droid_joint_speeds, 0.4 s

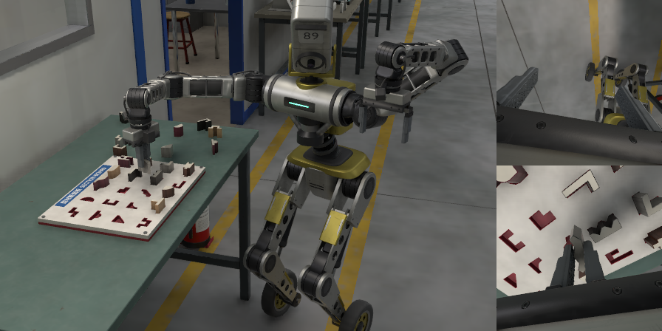R joints 95 46 -84 75 91 -100 120, 527 -301 105, 0 0 -100, -100 1 0, 14. L joints 13 133 7 102 137 -99 13, 302 385 294, 0 0 -100, 0 -100 0, 110. Torso joints 284. Base. Camera 1714 1011 907, -72 -55 -42, -60 80 -1

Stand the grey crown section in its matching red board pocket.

[-0.09, -0.32, 0.00, -0.36, -0.08, 0.07, 0.82, 1.00, 0.00, 0.00, 0.00, 0.00, 0.00, 0.00, 0.00, 0.00, 0.001, 0.000, 0.000, 0.000]
